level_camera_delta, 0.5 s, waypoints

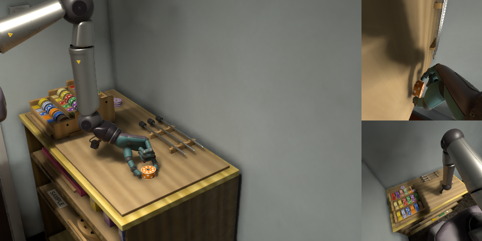R -105 757 1114, 46 57 -68, 79 7 61, 32, tips 15 14 124, 15 78 125, 6 43 74, -10 40 66, -21 40 60. Base. Camera 784, 0 46 89, 100 0 0

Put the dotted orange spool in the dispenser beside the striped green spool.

R500497500500500500480t501509499i500490499m500500497r500500498l500500497 B500500500
